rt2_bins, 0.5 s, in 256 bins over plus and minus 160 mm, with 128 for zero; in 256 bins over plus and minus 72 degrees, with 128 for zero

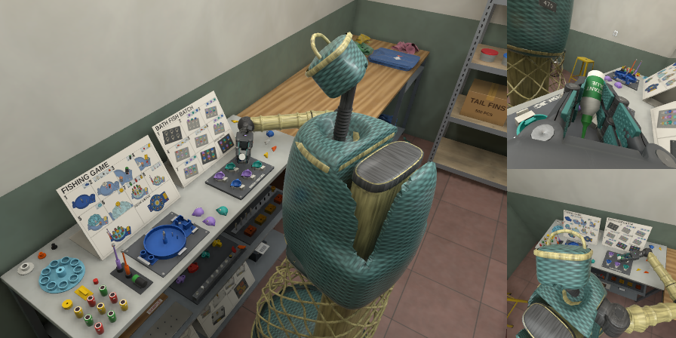R 571 -60 88, -70 71 -13, 71 70 -1, 29. Camera -512 903 1137, 57 -55 -61, -67 -74 3

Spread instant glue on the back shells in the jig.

0 99 182 133 94 96 135 255
